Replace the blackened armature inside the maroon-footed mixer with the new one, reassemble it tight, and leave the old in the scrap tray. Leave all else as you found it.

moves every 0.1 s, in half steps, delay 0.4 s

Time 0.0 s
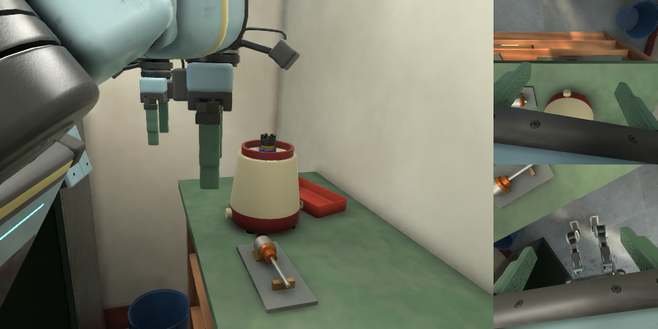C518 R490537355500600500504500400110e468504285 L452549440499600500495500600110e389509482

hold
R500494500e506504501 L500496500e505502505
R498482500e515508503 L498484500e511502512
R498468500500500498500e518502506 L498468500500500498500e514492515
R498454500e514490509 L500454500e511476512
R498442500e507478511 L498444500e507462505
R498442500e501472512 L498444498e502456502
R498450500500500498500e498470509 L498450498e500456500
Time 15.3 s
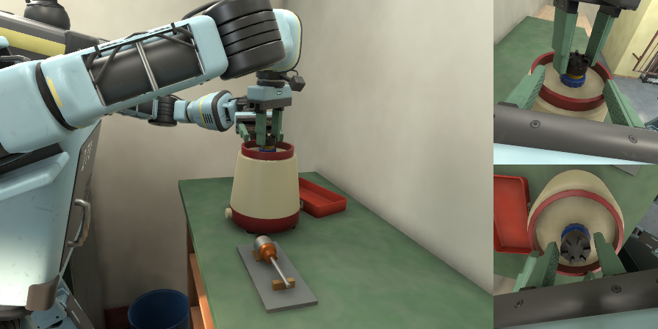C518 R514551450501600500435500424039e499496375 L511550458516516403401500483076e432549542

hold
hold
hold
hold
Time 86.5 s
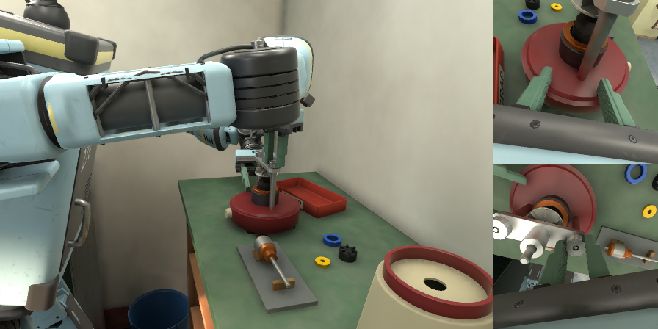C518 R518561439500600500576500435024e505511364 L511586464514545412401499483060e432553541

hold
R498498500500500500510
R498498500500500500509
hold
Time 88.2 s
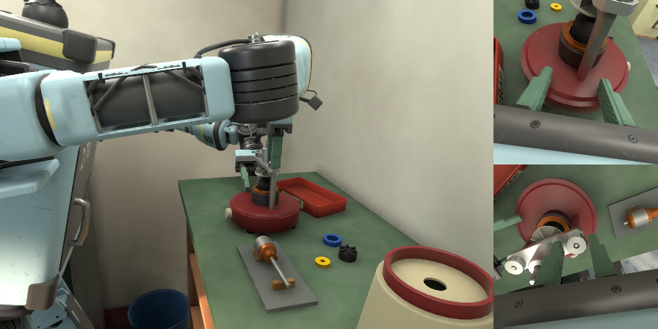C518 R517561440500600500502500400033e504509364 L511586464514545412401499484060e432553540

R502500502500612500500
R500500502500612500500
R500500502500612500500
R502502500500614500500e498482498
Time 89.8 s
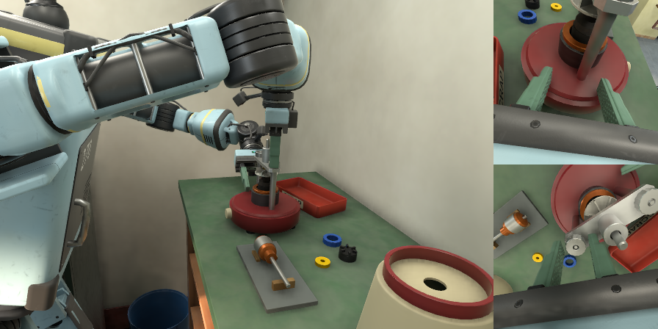C518 R517561440500600500517500598033e501497365 L511586464514545412401499484060e432553541

R502502502500556500467
R500500502500526500500
hold
R500500500
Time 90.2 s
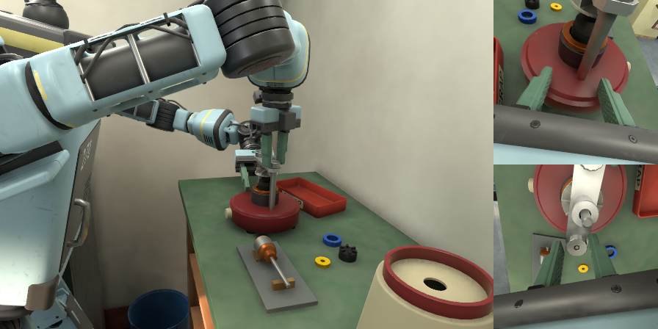C518 R517561439500600500583500556033e500494366 L511586464514545412401499484060e432553541

R500500500500484500500
R500500500500458500500
R500500500500430500500
R500500500500406500500
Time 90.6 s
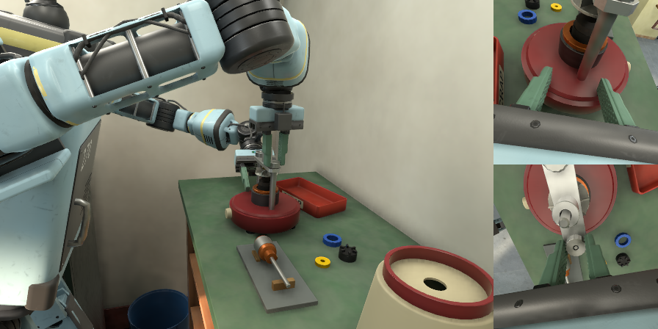C518 R518561440500600500595500532024e500493366 L511586464514545412401499484060e432553541

R500500500500392500500e505514497
R500500500498386500500
R500500500498386500500
R500500502500388500500
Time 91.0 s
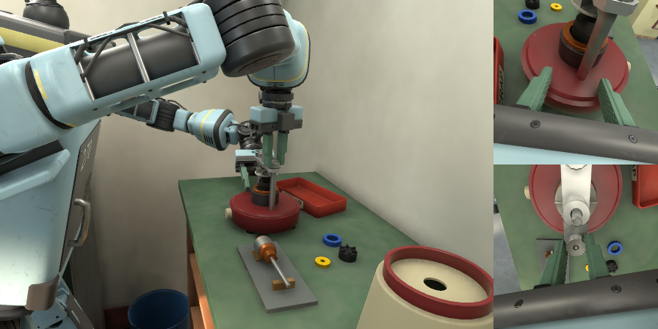C518 R518561440500600500582499557024e500495365 L511586464514545412401499484060e432553541

R500500502500388500500
R500500502500386500500
R500500502500386500500
R500500502500388500500
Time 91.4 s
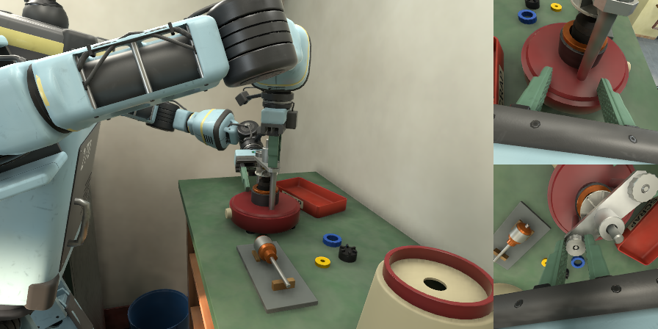C518 R517561439500600500514500599024e502498365 L511586464514545412401499484060e432553540

R500500502500388498500e502508502
R501500504500386498500
R499500504500386500500
R499500504500386500500
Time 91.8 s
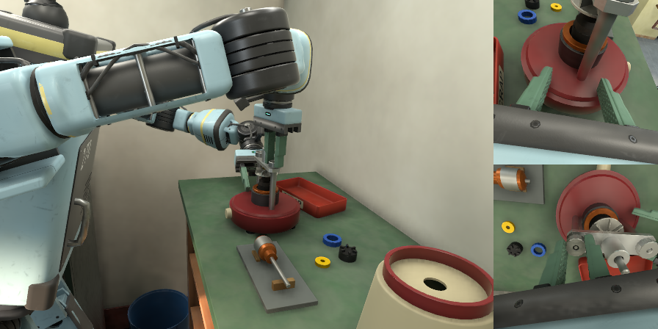C518 R517561439500600500436499577024e503502364 L511586464514545412401499484060e432553540

R499500504500386500500
R499500504500388500500
R499500504500388500500
R499500504502386500500e502504500
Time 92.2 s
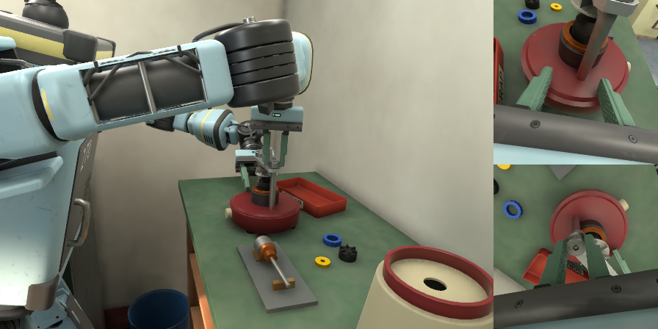C518 R518561439500600500400500505024e503505364 L511586464514545412401499484060e432553541

R497500503502386500500
R497500503500386500500
R497498503500386500500
R497496503502386500500
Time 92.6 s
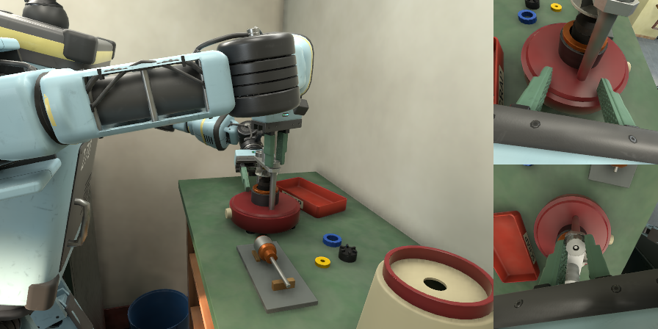C518 R518561439500600500429500429024e504508364 L511586464514545412401499484060e432553541

R497496503500386500500
R497494503500388500500
R496492501500398502500
R498490500500416500500
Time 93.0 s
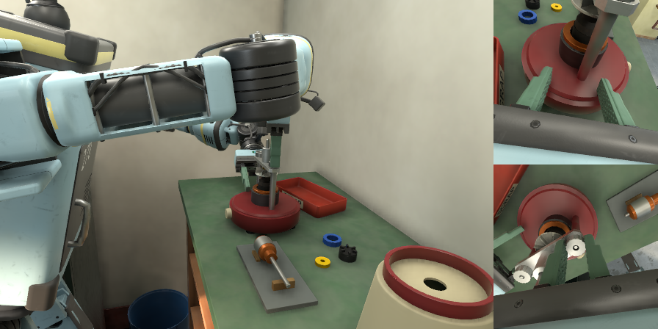C518 R518561439500600500506500400024e504509364 L511586464514545412401499483060e432553541

R498490500500444500500
R498490500500474502500
hold
hold
